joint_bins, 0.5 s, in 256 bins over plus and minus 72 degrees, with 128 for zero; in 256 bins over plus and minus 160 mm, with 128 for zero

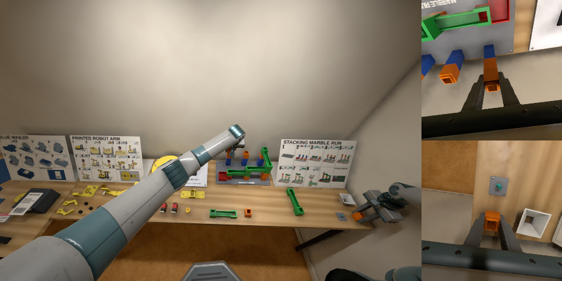R joints 35 80 -83 63 107 -45 71, 345 -792 22, 0 0 -100, 99 -10 0, 31. L joints 56 -13 -62 55 22 -79 52, 736 -167 150, 42 -4 -90, 10 100 0, 31. Torso joints 883. Base. Camera 137 -10 813, 72 -4 -69, -6 -100 0

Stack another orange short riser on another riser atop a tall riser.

136 143 133 155 112 117 141 0 128 129 128 131 128 126 128 90 128 128 128 128
